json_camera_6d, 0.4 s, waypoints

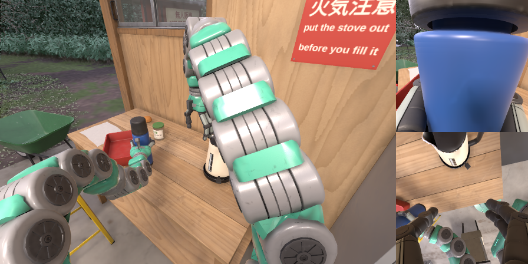R -1 -7 686, 0 85 52, 66 39 -64, 88, tips 0 -53 145, 12 52 146, -12 52 147. L -285 36 904, -20 -51 84, 98 -10 17, 21, tips 0 26 143, 12 -12 144, -12 -12 143. Camera 715, 0 -85 -52
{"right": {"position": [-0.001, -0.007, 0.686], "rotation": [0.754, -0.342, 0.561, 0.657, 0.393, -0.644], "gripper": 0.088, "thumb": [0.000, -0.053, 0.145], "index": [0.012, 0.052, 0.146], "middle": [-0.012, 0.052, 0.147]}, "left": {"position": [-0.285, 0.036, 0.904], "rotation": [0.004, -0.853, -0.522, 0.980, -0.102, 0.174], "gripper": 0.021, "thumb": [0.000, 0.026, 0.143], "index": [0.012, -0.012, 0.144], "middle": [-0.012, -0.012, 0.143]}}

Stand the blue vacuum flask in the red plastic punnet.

{"right": {"position": [-0.001, -0.007, 0.686], "rotation": [0.754, -0.343, 0.560, 0.656, 0.392, -0.645], "gripper": 0.088, "thumb": [0.000, -0.054, 0.145], "index": [0.012, 0.052, 0.146], "middle": [-0.012, 0.052, 0.146]}, "left": {"position": [-0.370, -0.002, 0.952], "rotation": [-0.003, -0.860, -0.510, 0.974, -0.118, 0.194], "gripper": 0.005, "thumb": [0.000, 0.007, 0.137], "index": [0.012, -0.003, 0.142], "middle": [-0.012, -0.003, 0.141]}}
